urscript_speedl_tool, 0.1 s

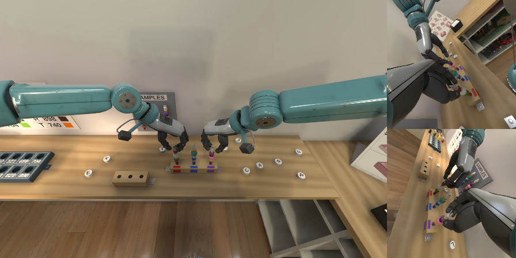R 68 407 316, 1 100 -1, -83 1 56, 17, tips 15 31 124, 23 63 126, 6 63 125. L -67 407 320, -1 100 1, -99 -1 -11, 16, tips 15 -31 124, 23 -63 125, 6 -63 125. Base. Head 0 45. Camera 548, 0 71 71, 100 0 0

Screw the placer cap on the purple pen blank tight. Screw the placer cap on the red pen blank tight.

speedl(in_tool([-0.007, 0.006, 0.000, -0.02, -0.03, -1.10]), a=5) # right
rq_move(207) # right
set_thumb([-0.001, -0.011, -0.001]) # right
set_index([0.000, 0.000, 0.000]) # right
set_middle([0.000, 0.000, 0.000]) # right
speedl(in_tool([0.001, 0.004, -0.001, -0.03, 0.00, -1.15]), a=5) # left
rq_move(209) # left
set_thumb([0.000, 0.000, 0.000]) # left
set_index([0.000, 0.000, 0.000]) # left
set_middle([0.000, 0.000, 0.000]) # left
set_base([0.000, 0.000, 0.00])
set_head([0.00, 0.00])
